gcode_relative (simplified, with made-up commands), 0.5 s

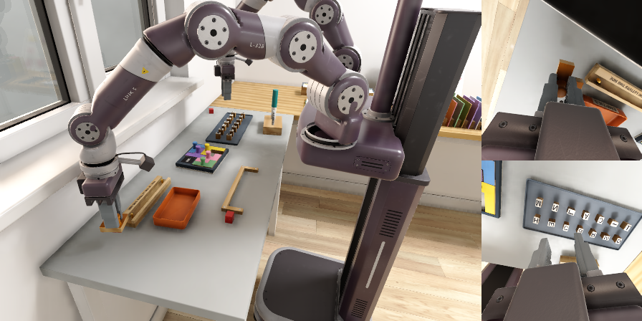R 484 -197 170, 0 0 -100, 54 -84 0, 38. L 474 484 83, 1 0 -100, 43 -90 0, 16. Base. Camera 53 854 518, 28 -82 -50, -94 -34 3

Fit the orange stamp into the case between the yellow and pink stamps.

T1 G91 G1 X-0.2 Y-0.3 Z0.1
T2 G91 G1 X-3.1 Y-81.1 Z23.3 A0.1 B-0.2 C-35.9 S0.3
